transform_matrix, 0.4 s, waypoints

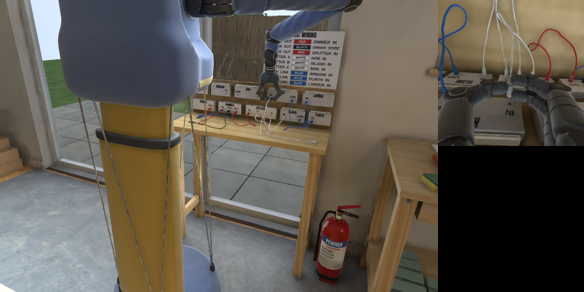R 704 -305 1004, 18 0 -98, 2 100 1, 3, tips 0 -16 159, 15 8 161, -15 12 160. Camera -963 -661 1377, 86 35 -37, 38 -93 1
matrix: -0.984 0.025 0.176 0.704 0.026 1.000 0.001 -0.305 -0.176 0.006 -0.984 1.004; gripper: 0.003; thumb: 0.000 -0.016 0.159; index: 0.015 0.008 0.161; middle: -0.015 0.012 0.160

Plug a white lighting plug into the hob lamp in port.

matrix: -0.983 0.033 0.182 0.707 0.033 0.999 -0.004 -0.305 -0.182 0.002 -0.983 1.004; gripper: 0.000; thumb: 0.000 -0.013 0.157; index: 0.015 0.005 0.159; middle: -0.015 0.009 0.159
